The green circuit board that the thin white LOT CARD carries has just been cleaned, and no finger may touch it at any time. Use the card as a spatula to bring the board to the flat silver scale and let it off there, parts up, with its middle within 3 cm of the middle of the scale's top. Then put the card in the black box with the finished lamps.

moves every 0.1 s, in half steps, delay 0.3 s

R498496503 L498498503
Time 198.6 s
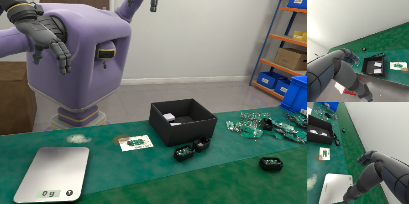C528 R435551383501600499592499461082t517489604i526592607m507592607e358557388 L489513465499600500408499539083t517511604i526408607m507408607e488485546

hold
R499498502
R502502501
R502506501502502501500
R502508501
R503508499503502499500e505512499
R504512498504502500500e508514498
R504514498503502502500e505512499
R505518499503502502500e504510500
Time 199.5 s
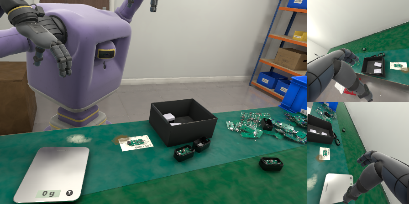C528 R436553382500600500592500460082t517489604i526592607m507592607e358557388 L489513465499600500408499539083t517511604i526408607m507408607e488485546

R507520500504502500500e507514500
R510524499504502500500e507516500
R513526498506502501500e510518499
R512528500505502503500e513518498
R512530502505502503500e513520498
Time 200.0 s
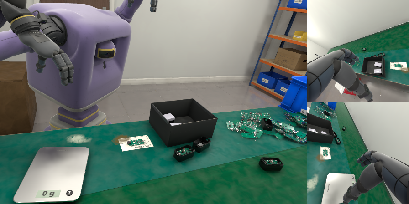C528 R437557381499600504591503459082t517489604i526592607m507592607e359561388 L488513465499600500408499539083t517511604i526408607m507408607e488485546

R517532503506502501500e514520499
R520534505508500502500e517520498
R523536508507500504500e518520497
R524536511505498503500e520522498
R526538515505498503500e522524499
